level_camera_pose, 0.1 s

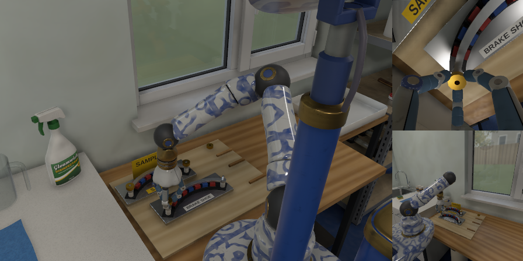R -80 815 823, -1 100 0, 81 1 -59, 24, tips 0 -20 146, 17 10 146, -17 10 146. Base. Camera 905, 1 55 83, 100 -1 0
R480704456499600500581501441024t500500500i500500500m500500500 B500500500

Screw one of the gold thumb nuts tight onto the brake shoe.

R480704456499600501581501441008t500513494i484489491m516491492
